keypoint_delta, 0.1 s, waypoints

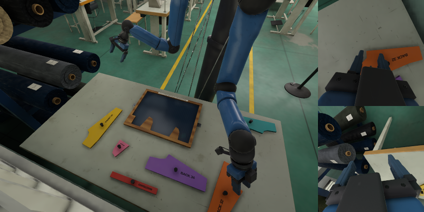R -310 556 947, -50 87 -2, 73 41 -54, 94. L 312 633 123, 22 88 -42, -88 0 -47, 42. Base. Camera 684, -1 76 65, 100 1 0

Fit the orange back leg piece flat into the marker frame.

R499500501502502499502499498 L452501481500499500500499500 B500500500
